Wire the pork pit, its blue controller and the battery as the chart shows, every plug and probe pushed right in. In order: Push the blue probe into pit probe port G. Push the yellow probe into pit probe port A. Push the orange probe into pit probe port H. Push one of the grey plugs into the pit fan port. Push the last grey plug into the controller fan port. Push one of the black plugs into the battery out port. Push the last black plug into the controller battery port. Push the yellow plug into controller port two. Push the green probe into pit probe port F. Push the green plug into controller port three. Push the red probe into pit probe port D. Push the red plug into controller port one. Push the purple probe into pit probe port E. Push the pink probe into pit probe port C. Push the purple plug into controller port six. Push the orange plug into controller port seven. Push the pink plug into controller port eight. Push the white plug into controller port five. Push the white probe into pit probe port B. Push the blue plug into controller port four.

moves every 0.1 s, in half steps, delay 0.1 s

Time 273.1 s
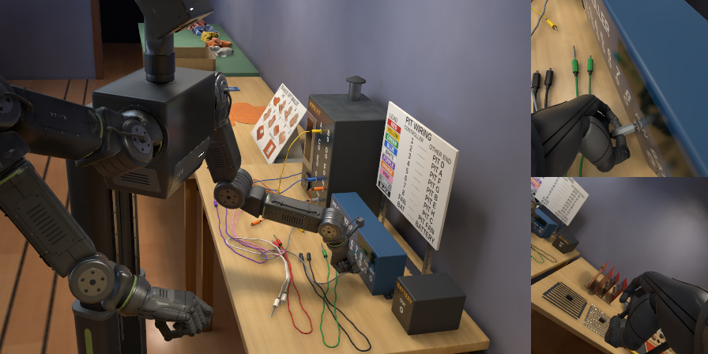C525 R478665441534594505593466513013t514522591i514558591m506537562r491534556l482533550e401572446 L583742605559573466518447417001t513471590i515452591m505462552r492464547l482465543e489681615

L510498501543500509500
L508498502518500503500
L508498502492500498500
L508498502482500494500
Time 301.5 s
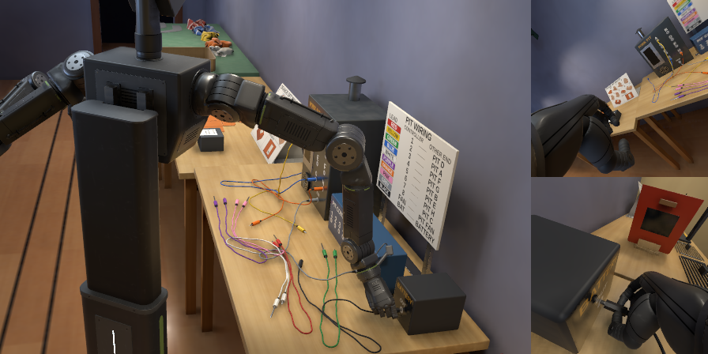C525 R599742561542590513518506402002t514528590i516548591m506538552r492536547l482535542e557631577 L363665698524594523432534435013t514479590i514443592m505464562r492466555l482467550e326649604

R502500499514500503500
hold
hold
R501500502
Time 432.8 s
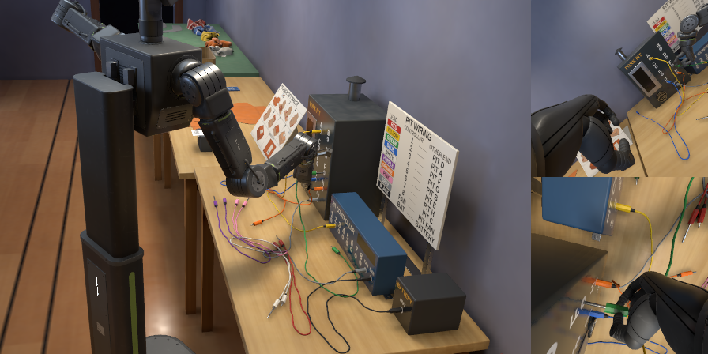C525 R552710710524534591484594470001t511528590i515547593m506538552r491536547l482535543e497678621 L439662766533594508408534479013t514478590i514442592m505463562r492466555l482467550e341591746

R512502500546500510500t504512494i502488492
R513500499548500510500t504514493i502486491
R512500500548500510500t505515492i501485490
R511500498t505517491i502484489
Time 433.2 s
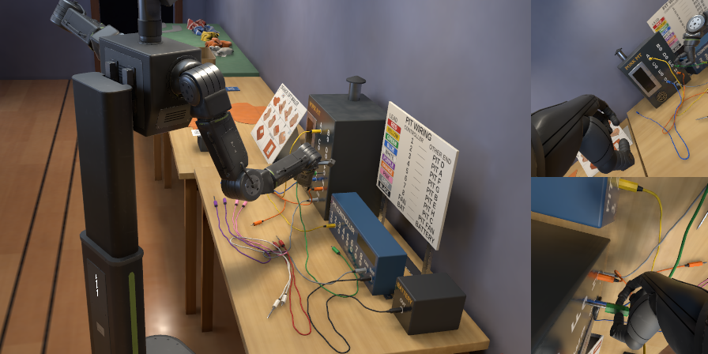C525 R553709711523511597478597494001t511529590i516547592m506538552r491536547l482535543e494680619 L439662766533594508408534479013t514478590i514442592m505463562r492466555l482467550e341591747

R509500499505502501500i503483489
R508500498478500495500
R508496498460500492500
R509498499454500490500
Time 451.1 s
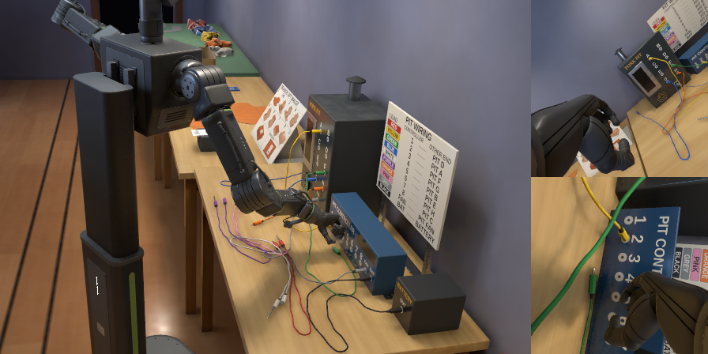C525 R572736641556567451565501576011t515523590i514557591m506536562r492534555l482533550e502669586 L440662766533594508408534479013t514478590i514442592m505463562r492466555l482467550e341591746

R503508517502488499500t500503499i500497499m500501500r500500499
R504510521502484499500t500499501i500500501m500500501r500500501l500500501
R504512521502484499500t500501501i501496501
R501518518500484500500t500502501i500496501
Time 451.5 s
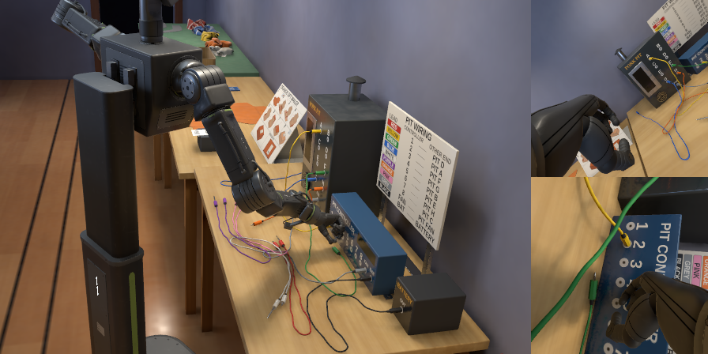C525 R573738644560567456560500580006t515526590i515553591m506536562r492534555l482533550e503669587 L440662766533594508408534479013t514478590i514442592m505463562r492466555l482467550e341591746

R502524515500488500500t500503500i500495500
R502534511500492500500t500504500i500497500
R501540506t500499499i500500499
R500534500t500501500i500502500
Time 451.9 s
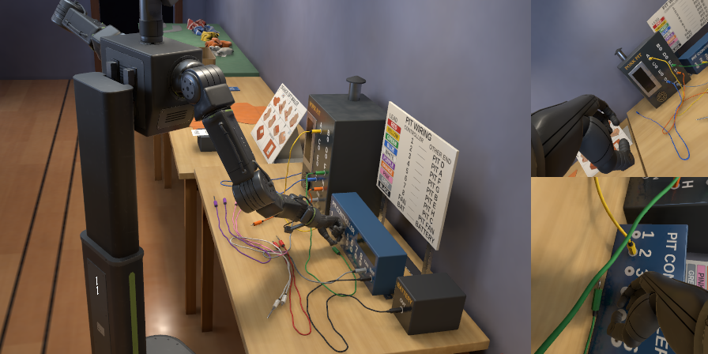C525 R573742646563567459554500584000t515529591i515548592m506536563r492534556l482533550e502671591 L440662766533594508408534479013t514478590i514442592m505463562r492466555l482467550e341591746

R499522498t500497500i500504500
R499510498
hold
hold
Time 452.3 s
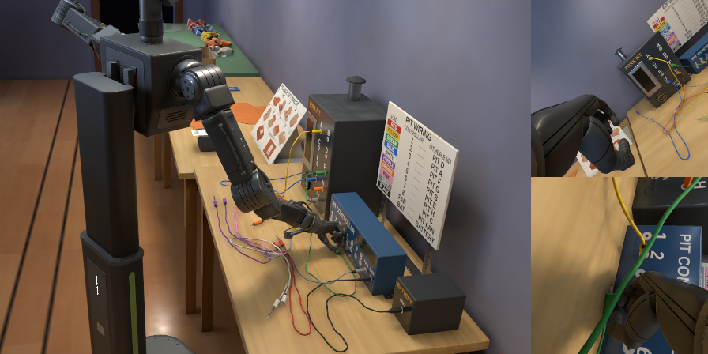C525 R573746647563567460554500584005t515527591i515552592m506536563r492534556l482533550e501672592 L440662766533594508408534479013t514478590i514442592m505463562r492466555l482467550e341591746

Rt500498500i499502500
Rt500497500i499504500
Ri499503500
hold
R499500498t500497500i500502500
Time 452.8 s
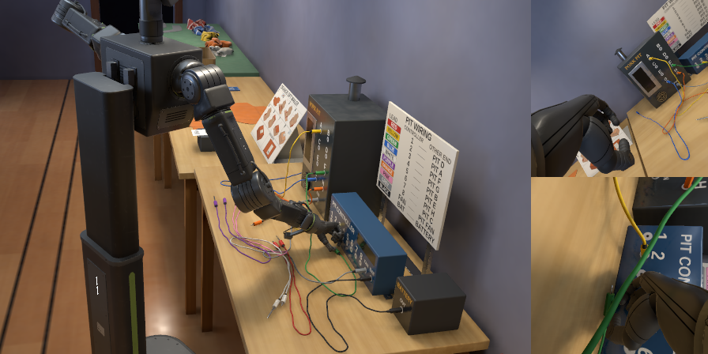C525 R573746647563567460554500584010t515523590i514556592m506536563r492534556l482533550e501672593 L440662766533594508408534479013t514478590i514442592m505463562r492466555l482467550e341591746

R499502498
R499506498
R499514498
R499520498
R499520498
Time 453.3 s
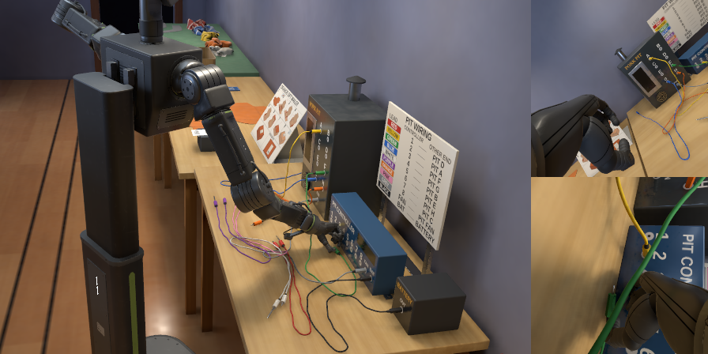C525 R573747647563567460554500584013t515521590i514557592m506536563r492534556l482533550e501673594 L440662766533594508408534479013t514478590i514442592m505463562r492466555l482467550e341591746

R499516498
R499510498
hold
hold
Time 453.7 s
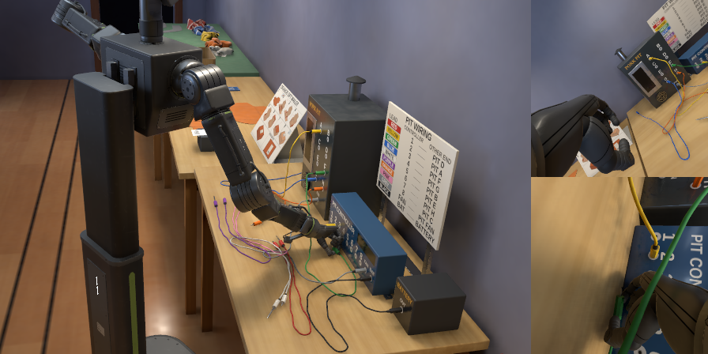C525 R573750647563567460554500584013t515521590i514557592m506536563r492534556l482533550e500674596 L440662766533594508408534479013t514478590i514442592m505463562r492466555l482467550e341591746

hold
R499502498
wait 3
Rt500505500i500495500
hold
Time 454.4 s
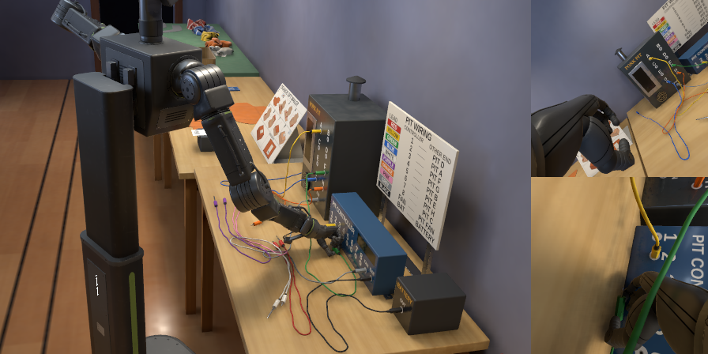C525 R573750647563567460554500584012t514522590i514557592m506536563r492534556l482533550e500674596 L440662766533594508408534479013t514478590i514442592m505463562r492466555l482467550e341591747

Ri501495500
Ri501495500
Ri501495500
Rt501502500i501495500
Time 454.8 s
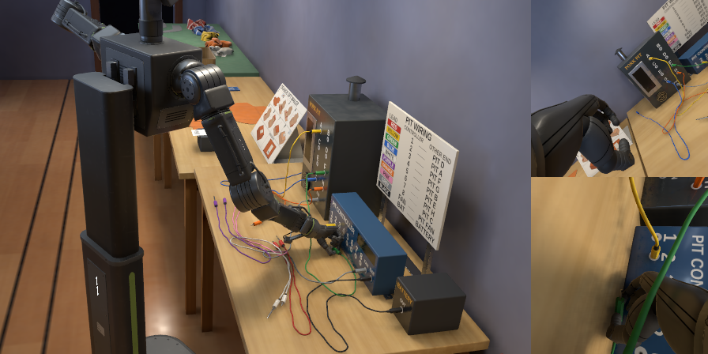C525 R573750647563567460554500584006t514526590i515552592m506536563r492534556l482533550e500674596 L440662766533594508408534479013t514478590i514442592m505463562r492466555l482467550e341591746

R500502496t500498500i500499499
Rt500501499i500497498m500500499r500500499l500500499
Rt501504498i501495497m500500497r500500497l500500498
Rl501500498
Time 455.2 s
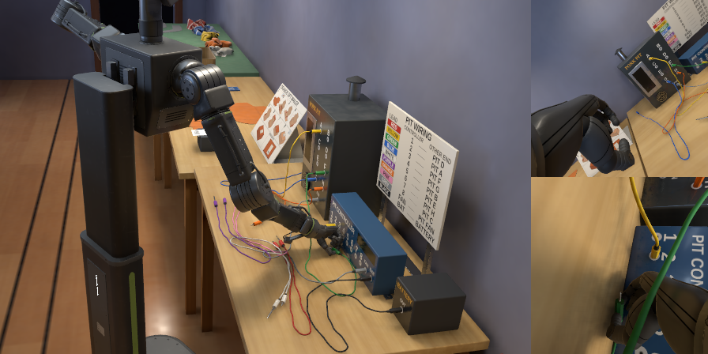C525 R573750647563567460554500584004t514526590i515550591m506536561r492534555l482533549e500674596 L440662766533594508408534479013t514478590i514442592m505463562r492466555l482467550e341591746

Ri501496499m500500497r500500497l501500498
Rt501504499m500500497l501500498
Rr500500498l500500498
Rt501505498i501496499m500500497r500500498l500500498
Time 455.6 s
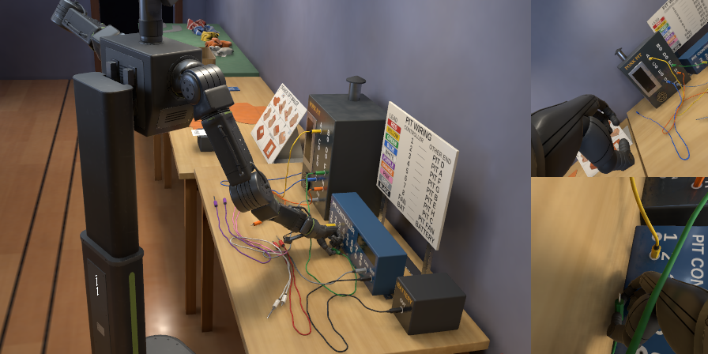C525 R573750647563567460554500584003t514527590i516549591m506536558r492533552l483533547e501674596 L440662766533594508408534479013t514478590i514442592m505463562r492466555l482467550e341591747

hold
Ri500495499m500500497r500500498l500500498
hold
hold
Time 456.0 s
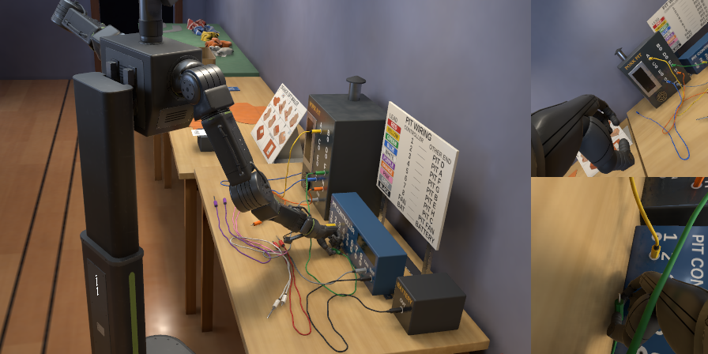C525 R573750647563567460554500584003t514527590i515549591m506536554r492533549l482533544e500674596 L440663766533594508408534479013t514478590i514442592m505463562r492466555l482467550e341591747

Rm500501499r500501498l500501499
hold
hold
hold
Rm500501499r499501499l500501499
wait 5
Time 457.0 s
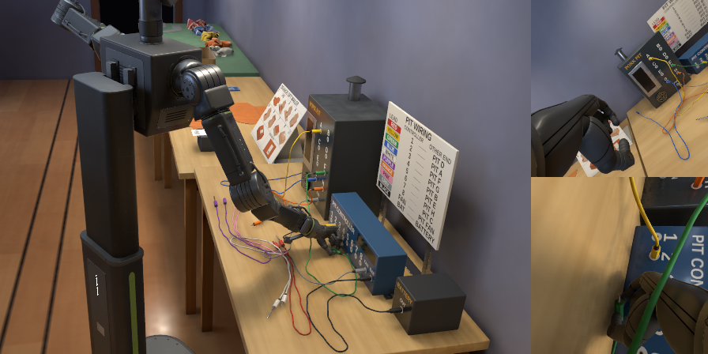C525 R573750647563567460554500584004t514527590i515548591m506538552r491535547l482535543e500674596 L440662766533594508408534479013t514478590i514442592m505463562r492466555l482467550e341591746

R498494497502498496500
R498486497505498492500t502510495i502492496m500499501r500501501l500500501
R496470493508496486500t502515492i502487492
R493456492510498482500t502513494i502490495r500501500
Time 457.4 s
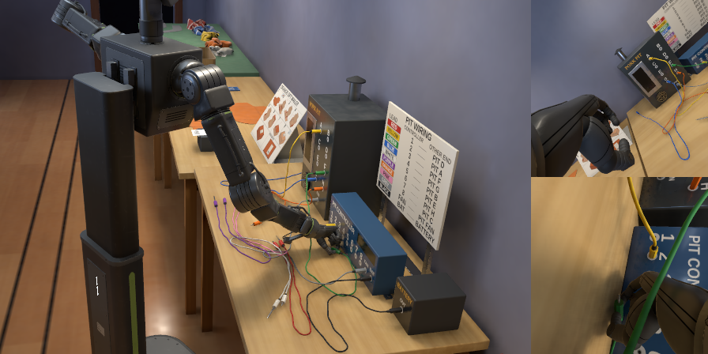C525 R573748646565565462553497585003t515527590i517548591m506537553r491536548l481535543e500674594 L440662766533594508408534479013t514478590i514442592m505463562r492466555l482467550e341591746

R487444489513498476500t501508496i500494497
R482440485516502472500t501509496i498493496m500501499l501500499
R474436473517510471500t502511495i499491495e474490453
R469434460519520474500t502513494i501489494
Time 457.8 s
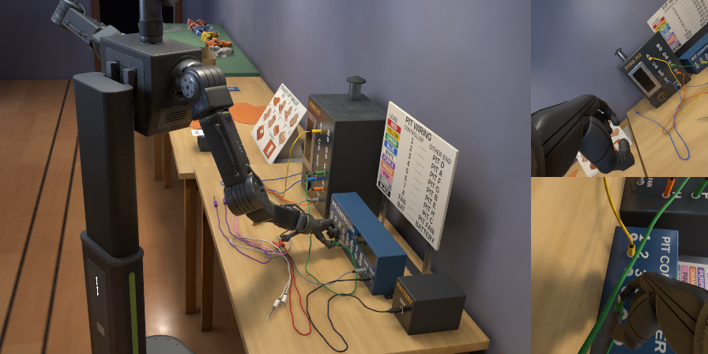C525 R571739645574559466552483583003t514527590i516548591m506538553r491536547l482535543e496672587 L440662766533594508408534479013t514478590i514442592m505463562r492466555l482467550e341591746

R466442448517534485500t503515492i502488493
R465454439514546496500t503516491i501486491
R473478439508554509500t503517490
R479502447501558521500
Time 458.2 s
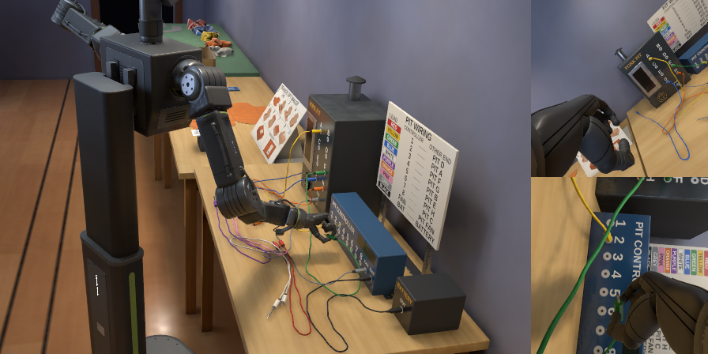C525 R566731635568559456568473568003t515527591i515548591m506538552r491536547l482535543e491672581 L440662766533594508408534479013t514478590i514442592m505463562r492466555l482467550e341591747

R491530461494558529500
R497552476490554534500
R502568487487548533500
R501572495488540531500
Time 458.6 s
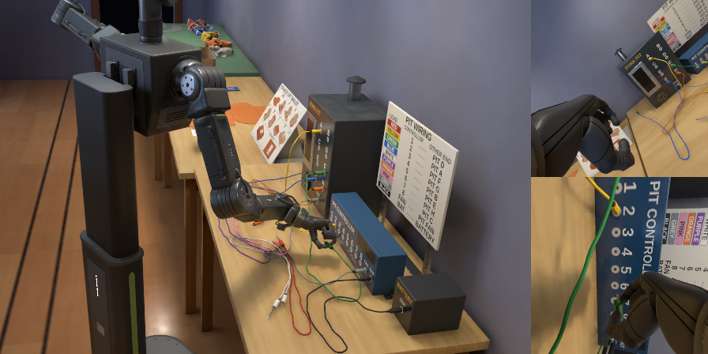C525 R564738629540566436589489545003t516528591i515548591m506538552r491536547l482535543e489677590 L440662766533594508408534479013t514478590i514442592m505463562r492466555l482467550e341591747

R500564500493528523500
R498550501497518514500
R498534501
R499520498
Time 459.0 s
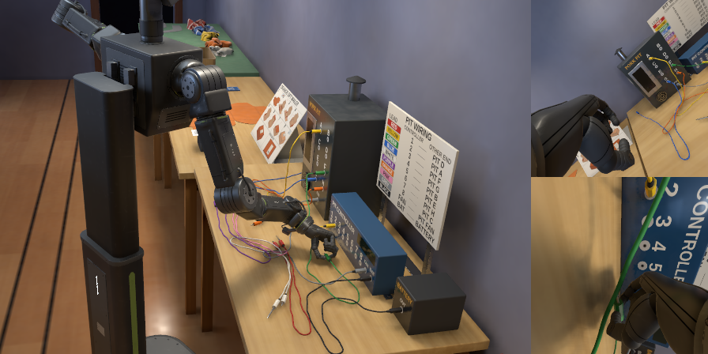C525 R564747629525566430594499533003t516528591i515548591m506538552r491536547l482535543e490679601 L440662766533594508408534479013t514478590i514442592m505463562r492466555l482467550e341591746

R499510498
R499504498t501512493i502490494
Rt500507496i501494497r500500499
hold
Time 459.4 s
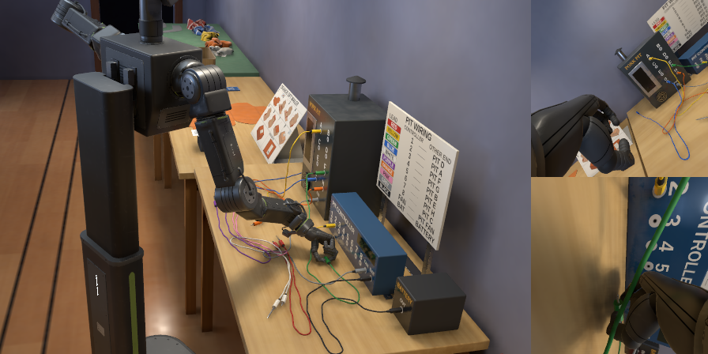C525 R564749629525567430595500533003t515527591i515548591m506538552r491536547l482535543e491679602 L440662766533594508408534479013t514478590i514442592m505463562r492466555l482467550e341591746

Rt500508496
hold
Rt500504498i500497499
Rt501500500i500499500
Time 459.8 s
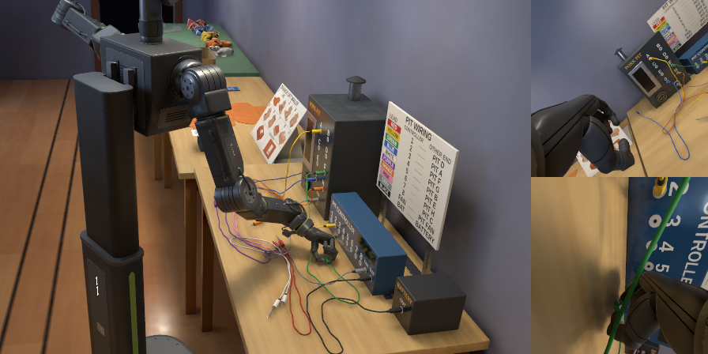C525 R564749630525567430595500533003t515527590i515548592m506538552r491536547l482535542e491679602 L440662766533594508408534479013t514478590i514442592m505463562r492466555l482467550e341591746

Rt500499500i500501500
Rt500498500i500502500
Rt500498500i500502500
Rt500497500i499503500
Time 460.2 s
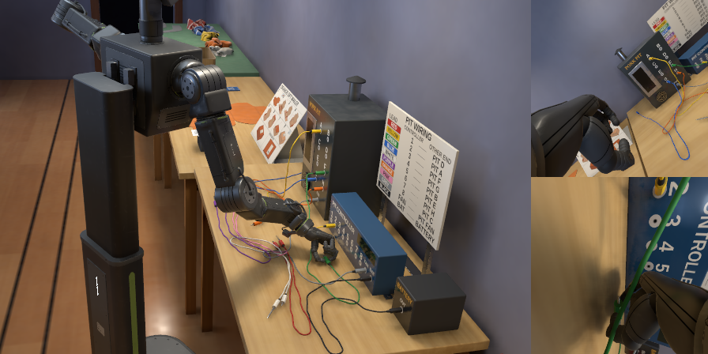C525 R564749629525567430595500533007t515525591i515550592m506538552r491536547l482535542e491679602 L440662766533594508408534479013t514478590i514442592m505463562r492466555l482467550e341591746

Rr500500501
Rt500500499i500503500m500499504r500500503l500499502
Rt499498500i499505500m500498506r500497504l501498503
Rm500499507r500498505l500498505
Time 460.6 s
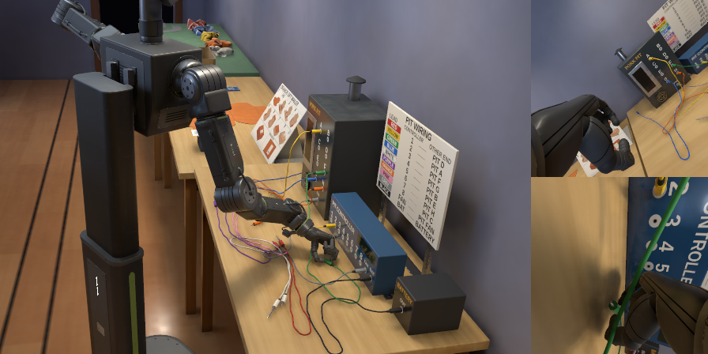C525 R564749629525567430595500533010t515523590i515554592m506537556r492535549l482534544e491679602 L440662766533594508408534479013t514478590i514442592m505463562r492466555l482467550e341591746

Rm500500505r500499502l500499503
Rm500500504r500500502
Rr500500502l500500501
hold
R500496496r500500502l500500501
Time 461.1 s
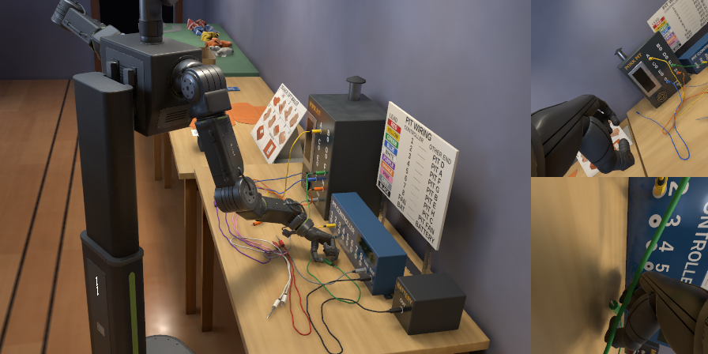C525 R564749629525567430595500533013t514521591i514557592m506536562r492534553l482533548e491679602 L440662766533594508408534479013t514478590i514442592m505463562r492466555l482467550e341591746

R500490493r500500502l501500501
R503476486l501500501
R506458475l500500502
R509450469
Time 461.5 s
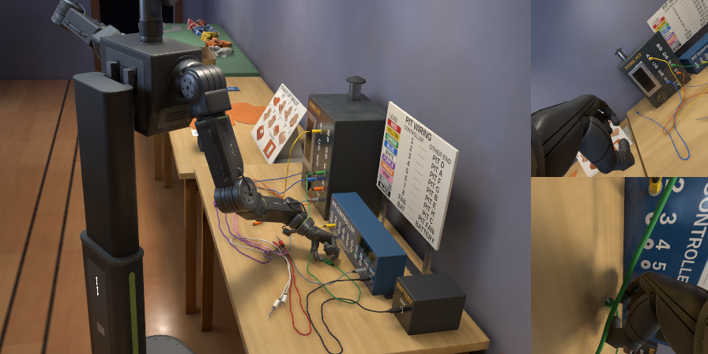C525 R564745628525567430595500533013t514521591i514557592m506536562r492534555l482533549e490679599 L440663766533594508408534479013t514478590i514442592m505463562r492466555l482467550e341591746

R511450468l500500501e509484453
R508462474
hold
hold
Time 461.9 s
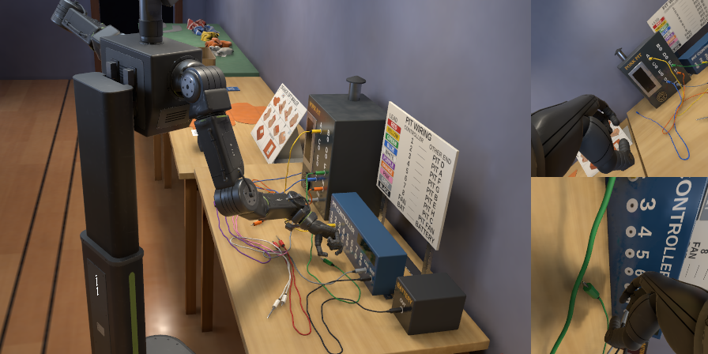C525 R566739624525567430594499533013t514521591i514557592m506536562r492534555l482533550e491677592 L440662766533594508408534479013t514478590i514442592m505463562r492466555l482467550e341591746

hold
hold
R498492497507496500500
R496484493513492499500
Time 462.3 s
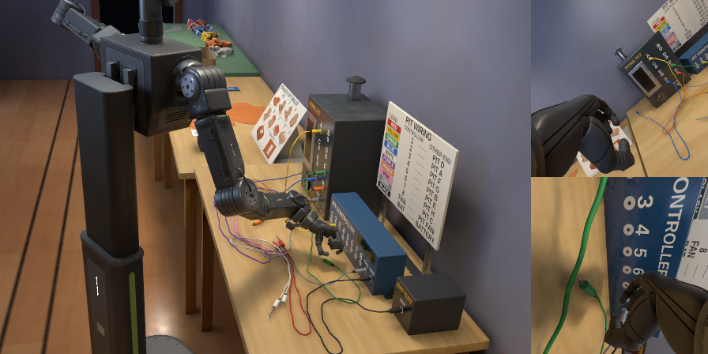C525 R566738624525567430594499533013t514521591i514557592m506536562r492534555l482533550e491676591 L440663766533594508408534479013t514478590i514442592m505463562r492466555l482467550e341591746

R497472490529484498500
R497466488541478498500
R499468487552474501500
R500474488559474504500
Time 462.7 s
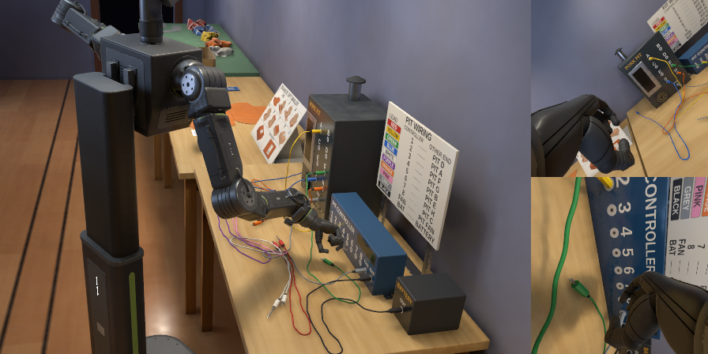C525 R565734623532579448590492542013t514521591i514557592m506536562r492534555l482533550e489671579 L440662766533594508408534479013t514478590i514442592m505463562r492466555l482467550e341591746

R501482490561474508500
R503488493563476511500
R505492492562476514500
R505496492561476519500
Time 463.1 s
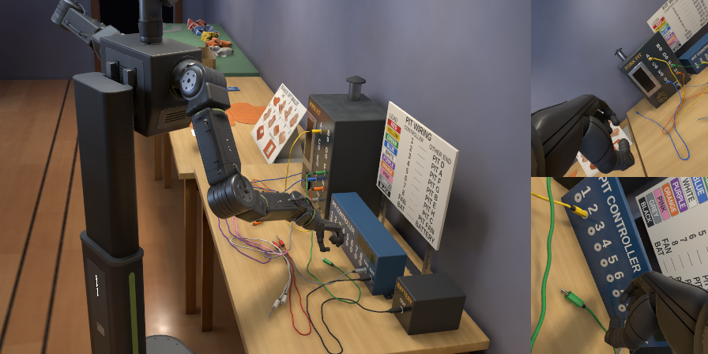C525 R566732623532593482585481550013t514521591i514557592m506536562r492534555l482533550e489663567 L440662766533594508408534479013t514478590i514442592m505463562r492466555l482467550e341591747

R504498491559476525500
R503500489558478530500
R503502489554478535500
R503504489548478541500
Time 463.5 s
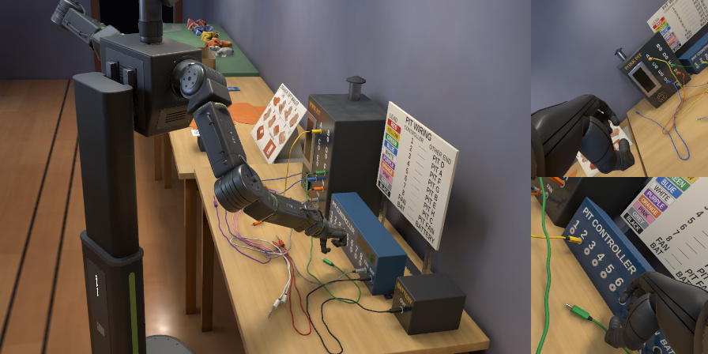C525 R566733623517597517581477554013t514521591i514557592m506536562r492534555l482533550e496652561 L440662766533594508408534479013t514478590i514442592m505463562r492466555l482467550e341591747

R505506490540478543500
R506508487532478546500
R508514486522478548500
R507520484512476547500
